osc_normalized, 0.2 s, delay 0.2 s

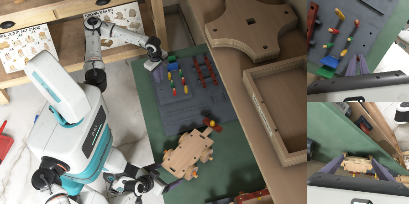R 420 22 61, 31 65 -69, -91 42 0, 110. L 222 521 64, 0 0 -100, -43 -90 0, 12. Base. Camera 735 -601 1587, -27 52 -81, 95 30 -12

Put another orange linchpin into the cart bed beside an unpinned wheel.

[0.000, 0.000, 0.000, 0.000, 0.000, 0.000, -0.56, 0.123, -0.121, 0.085, 0.000, 0.000, 0.000, 1.00, 0.000, 0.000, 0.000]
